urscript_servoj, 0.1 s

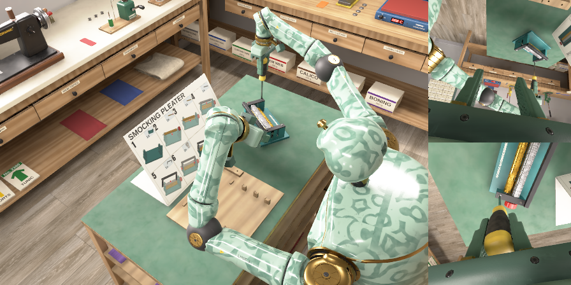R joints 126 45 -104 38 -133 135 -51, 581 -512 232, -1 0 -100, 14 99 -1, 29. L joints 94 3 -28 101 147 -134 -132, 395 -42 363, -13 -72 -69, 98 -17 0, 50. Torso joints 248. Base. Camera 107 659 1097, 37 -60 -71, -87 -49 -4
servoj([2.2001, 0.7890, -1.8107, 0.6628, -2.3283, 2.3601, -0.8847]) # right
rq_move(188) # right
servoj([1.6426, 0.0453, -0.4835, 1.7558, 2.5595, -2.3343, -2.3101]) # left
rq_move(138) # left
set_torso([0.248])
set_base([0.000, 0.000, 0.0000])

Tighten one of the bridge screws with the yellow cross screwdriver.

servoj([2.1793, 0.8008, -1.7486, 0.6793, -2.3842, 2.3702, -0.3827]) # right
rq_move(255) # right
servoj([1.6422, 0.0450, -0.4833, 1.7536, 2.5594, -2.3351, -2.3115]) # left
set_base([0.000, 0.000, 0.0003])
